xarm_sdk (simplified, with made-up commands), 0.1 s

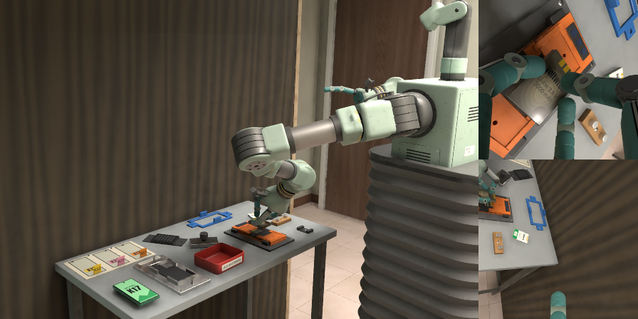R 469 -61 390, 41 85 -32, 91 -39 13, 142, tips 0 -82 147, 71 41 147, -71 41 147. L 471 286 71, 66 8 -75, 74 9 66, 26, tips 0 11 141, 25 -7 145, -25 -5 145. Camera -660 1285 648, 75 -61 -25, -63 -78 1
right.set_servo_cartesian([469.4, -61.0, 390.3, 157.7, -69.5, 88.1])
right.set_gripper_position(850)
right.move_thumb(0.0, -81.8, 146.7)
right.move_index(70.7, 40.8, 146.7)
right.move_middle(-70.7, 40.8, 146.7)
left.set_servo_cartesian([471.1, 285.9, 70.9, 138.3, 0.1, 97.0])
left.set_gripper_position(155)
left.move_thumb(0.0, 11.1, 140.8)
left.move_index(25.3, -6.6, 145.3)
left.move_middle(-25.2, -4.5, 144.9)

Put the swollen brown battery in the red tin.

right.set_servo_cartesian([469.3, -61.0, 390.4, 157.4, -69.5, 88.3])
left.set_servo_cartesian([459.3, 323.9, 89.7, 140.1, 0.6, 100.3])
left.set_gripper_position(67)
left.move_thumb(0.0, 11.5, 139.9)
left.move_index(3.6, -2.3, 136.5)
left.move_middle(-3.4, -1.4, 135.9)
